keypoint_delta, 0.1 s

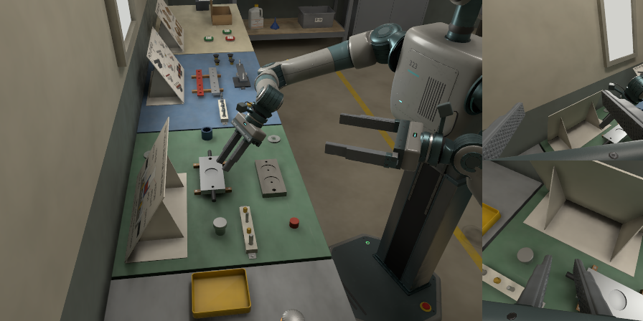R -53 780 997, -56 78 -29, -45 0 89, 36. L 216 466 708, -91 7 41, 41 5 91, 128. Base. Camera 1829, 0 61 79, 100 0 0

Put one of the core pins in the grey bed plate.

R537558493527503485510504475 L500500500500500500500500500 B500500500
